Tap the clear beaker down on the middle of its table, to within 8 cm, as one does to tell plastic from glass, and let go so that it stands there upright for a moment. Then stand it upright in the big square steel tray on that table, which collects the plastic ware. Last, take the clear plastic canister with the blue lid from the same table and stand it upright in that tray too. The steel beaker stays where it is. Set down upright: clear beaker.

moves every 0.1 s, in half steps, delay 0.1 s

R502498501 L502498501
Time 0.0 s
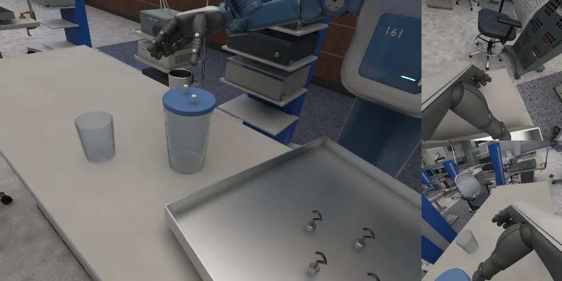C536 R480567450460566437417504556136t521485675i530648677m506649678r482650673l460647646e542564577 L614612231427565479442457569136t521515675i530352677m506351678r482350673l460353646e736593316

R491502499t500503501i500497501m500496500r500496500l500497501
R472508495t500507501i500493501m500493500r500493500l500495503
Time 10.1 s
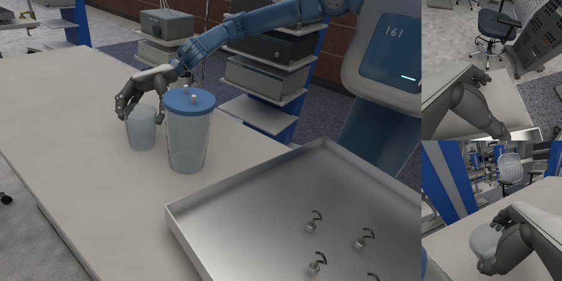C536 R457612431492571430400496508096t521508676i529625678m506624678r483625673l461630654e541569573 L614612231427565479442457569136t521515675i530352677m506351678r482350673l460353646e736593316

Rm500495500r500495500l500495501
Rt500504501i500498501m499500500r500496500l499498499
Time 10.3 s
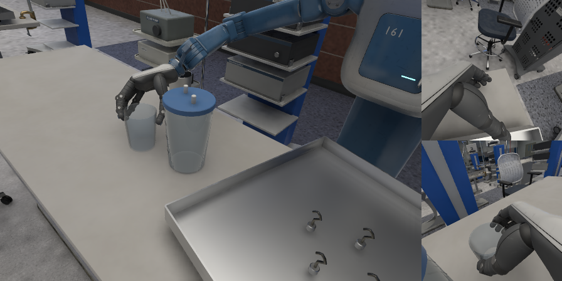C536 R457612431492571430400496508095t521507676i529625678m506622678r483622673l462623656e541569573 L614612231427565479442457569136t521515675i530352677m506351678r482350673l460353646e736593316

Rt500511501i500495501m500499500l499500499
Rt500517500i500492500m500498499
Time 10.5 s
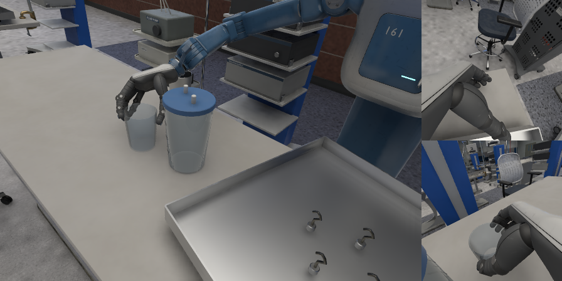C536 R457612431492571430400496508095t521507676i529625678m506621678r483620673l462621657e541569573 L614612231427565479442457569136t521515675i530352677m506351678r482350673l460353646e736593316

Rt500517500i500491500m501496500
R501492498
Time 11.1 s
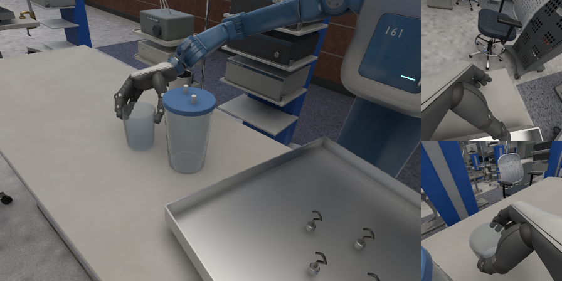C536 R456609428492571430400496508092t521510677i530625678m506623678r483619673l461621655e539570571 L614612231427565479442457569136t521515675i530352677m506351678r482350673l460353646e736593316

R481450423
R483450414
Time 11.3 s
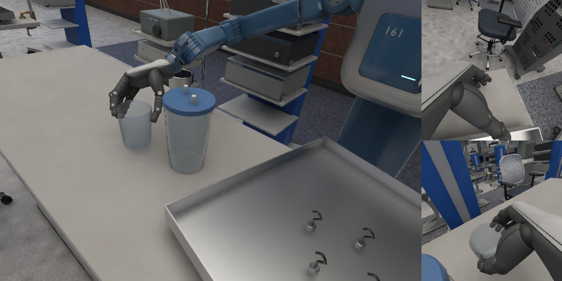C536 R454604420492571430400496508092t521510676i530625678m506622677r483619673l461621655e534575560 L614612231427565479442457569136t521515675i530352677m506351678r482350673l460353646e736593316

R486452406e458542394
R492454401e459536388
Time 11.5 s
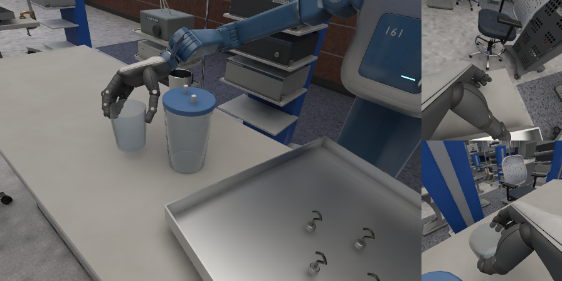C536 R451599411492571431400497508092t521510676i530625678m506622677r483619673l461621655e530579550 L613612231427565479442457569136t521515675i530352677m506351678r482350673l460353646e736593316

R499454398e465534384
R509456398e470530383
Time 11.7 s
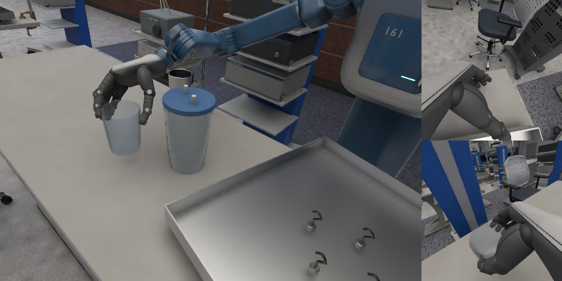C536 R450595400492572431400497508092t521510676i530625678m506622677r483619673l461621655e526582539 L613612231427565479442457569136t521515675i530352677m506351678r482350673l460353646e736593316

R516458398e475526384
R525460400e479520387
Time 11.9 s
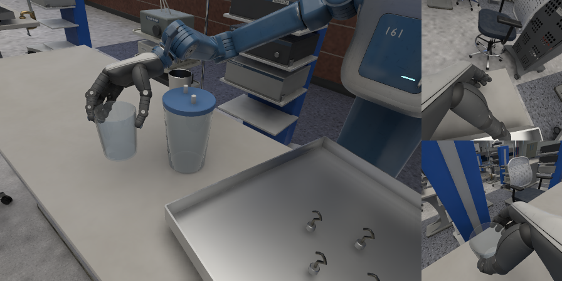C536 R451592392492572431400497508092t521510676i530625678m506622677r483619673l461621655e524584533 L614612231427565479442457569136t521515675i530352677m506351678r482350673l460353646e736593316

R535464402e486516392
R548468409e491514398
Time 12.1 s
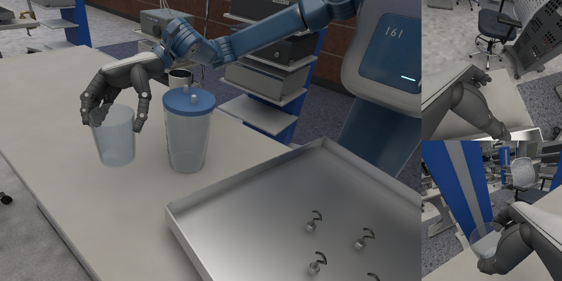C536 R454587379492572431400497508092t521510676i530625678m506622677r483619673l461621655e521586517 L614612231427565479442457569136t521515675i530352677m506351678r482350673l460353646e736593316

R560468412e495514403
R570472419e500514410
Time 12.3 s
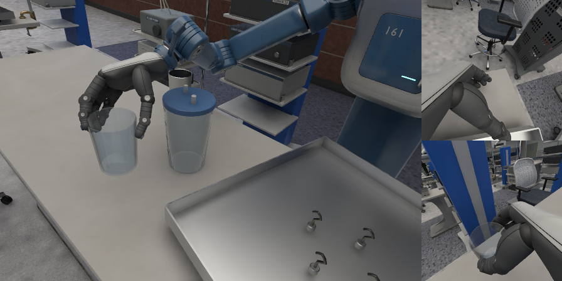C536 R459584369492572431400497508092t521510676i530625678m506622677r483619673l461621655e521587508 L614612231427565479442457569136t521515675i530352677m506351678r482350673l460353646e736593316

R581478427e506514419
R588484438e511516429
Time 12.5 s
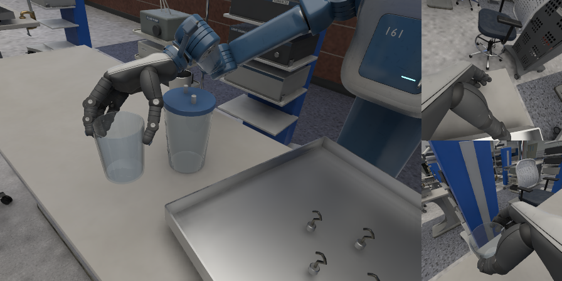C536 R464582363492572431400496508092t521510676i530625678m506622677r483619673l461621655e521588503 L614612231427565479442457569136t521515675i530352677m506351678r482350673l460353646e736593316

R596492448e515520437
R601498459e519522445
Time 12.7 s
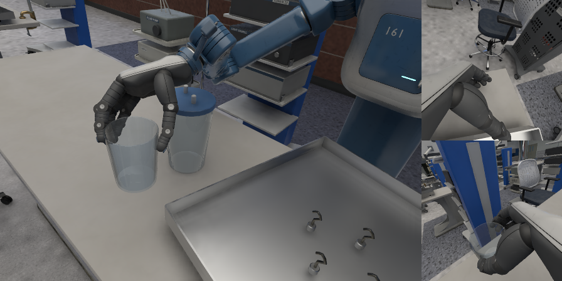C536 R473581356492571431400496508092t521510676i530625678m506622677r483619673l461621655e522590496 L614612231427565479442457569136t521515675i530352677m506351678r482350673l460353646e736593316

R602506467e524526453
R605516474e527528463
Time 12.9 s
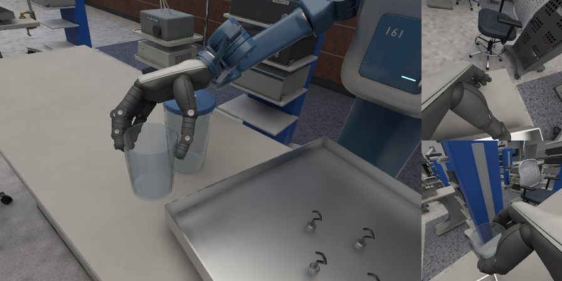C536 R486580350491571431400496508092t521510676i530625678m506622677r483619673l461621655e525593488 L614612231427565479442457569136t521515675i530352677m506351678r482350673l460353646e736593316

R606524482e529532469
R602536491e534536480
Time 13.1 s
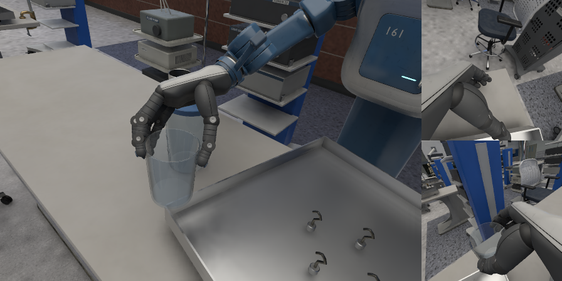C536 R494582348491571431400496508092t521510676i530625678m506622677r483619673l461621655e527595486 L614612231427565479442457569136t521515675i530352677m506351678r482350673l460353646e736593316

R597552498e537542492
R584566503e539542503
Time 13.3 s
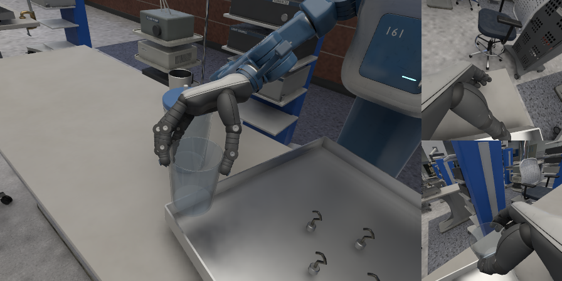C536 R507586346491571431400496509092t521510676i530625678m506622677r483619673l461621655e532601484 L614612231427565479442457569136t521515675i530352677m506351678r482350673l460353646e736593316

R564576504e537542514
R541574505e531534519
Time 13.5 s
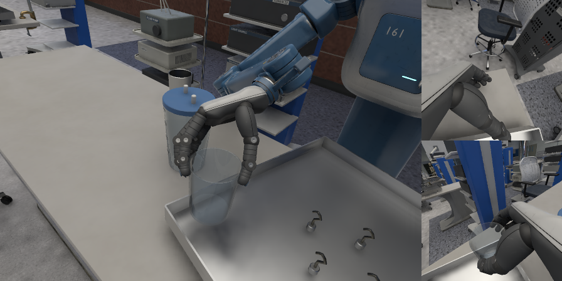C536 R516593346491571431400496508092t521510676i530625678m506622677r483619673l461621655e536605485 L614612231427565479442457569136t521515675i530352677m506351678r482350673l460353646e736593316

R521560505498498499500e521524519
R508538506
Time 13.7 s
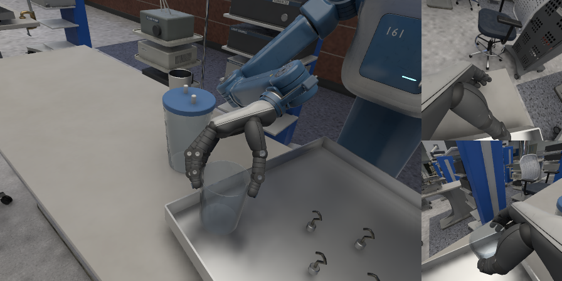C536 R519599346491571431400496508092t521510676i530625678m506622677r483619673l461621655e538607486 L614612231427565479442457569136t521515675i530352677m506351678r482350673l460353646e736593316

R502516504
hold
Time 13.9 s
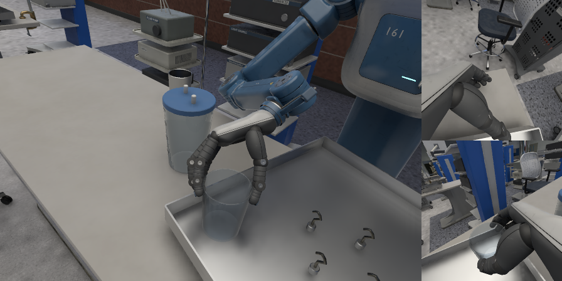C536 R520604346492571430400496508092t522510676i530625678m506622677r483619673l461621655e539609489 L614612231427565479442457569136t521515675i530352677m506351678r482350673l460353646e736593316

hold
hold
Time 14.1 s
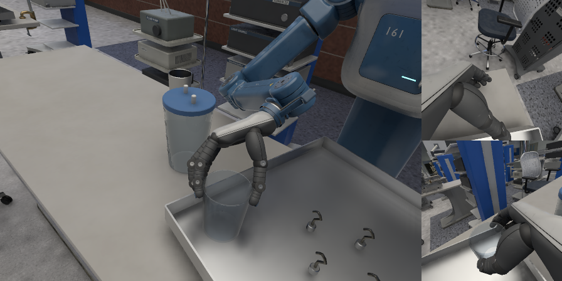C536 R520604346492571430400496508092t522510676i530625678m506622677r483619673l461621655e539609489 L614612231427565479442457569136t521515675i530352677m506351678r482350673l460353646e736593316

Rt500513500i499494500m500496500
Rt498497502i499505498m500506499r500503500
Rt502472498i500532489m500528493r499518497l499510497
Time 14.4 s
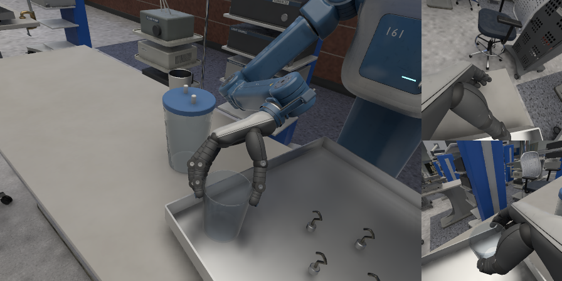C536 R520604346492571430400496508094t522510677i529626678m506623677r483619673l461621655e539609489 L614612231427565479442457569136t521515675i530352677m506351678r482350673l460353646e736593316

Rt504448483i500553475m500552481r499544486l498526489
R500498503t504446473i501550472m500548477r500554477l496548471
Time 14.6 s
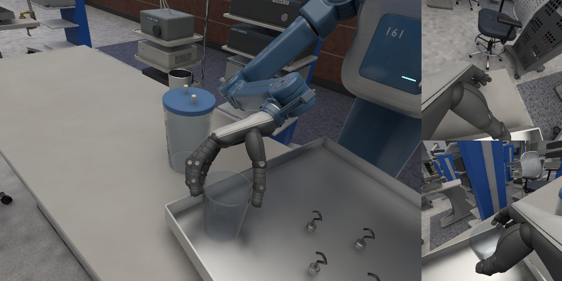C536 R520605346492571430400496508128t523494677i529645672m506640674r482630671l460627654e539609489 L614612231427565479442457569136t521515675i530352677m506351678r482350673l460353646e736593316

Rt499469479r501546475l497544468
Rt495487487l499524479
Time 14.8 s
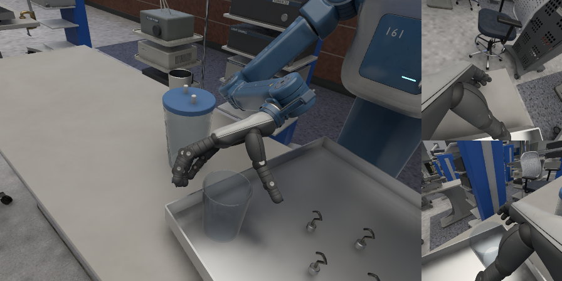C536 R520605346492571430400496508136t525452655i530682649m506677655r482676651l457668629e539609489 L614612231427565479442457569136t521515675i530352677m506351678r482350673l460353646e736593316

Rt496496494m500508493r500510492l500508491
Rt498497496m500506495l499505494
